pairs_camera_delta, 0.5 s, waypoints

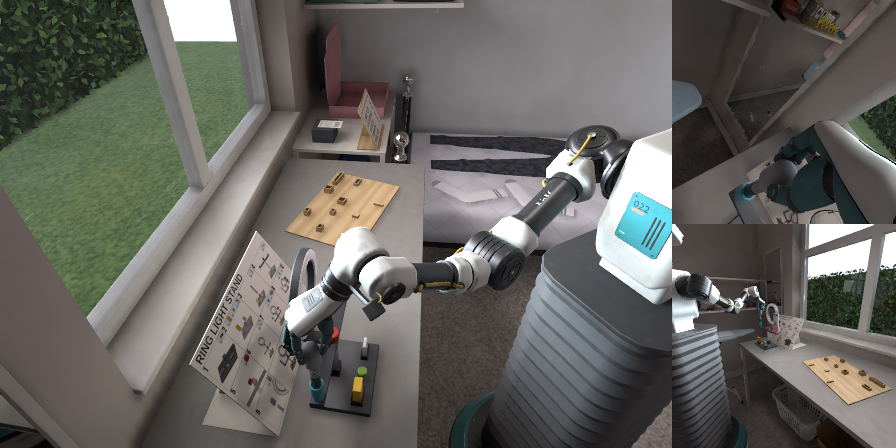R -45 237 790, 4 80 60, -94 22 -24, 26, tips 16 28 126, 23 69 129, 2 70 131, -10 40 66, -22 39 59. Base. Camera 1002, -4 -78 -63

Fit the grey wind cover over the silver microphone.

position x=+2 y=+5 z=+4 rotation rx=+1.0 ry=-1.1 rz=+2.0 grip=-15 thumb thumb_x=+1 thumb_y=+29 thumb_z=-10 index index_x=-1 index_y=-12 index_z=-2 middle middle_x=+2 middle_y=-17 middle_z=-6 ring ring_x=+0 ring_y=+0 ring_z=-1 little little_x=+0 little_y=+0 little_z=+0 | base forward=+0 left=+0 turn_left=+0.0
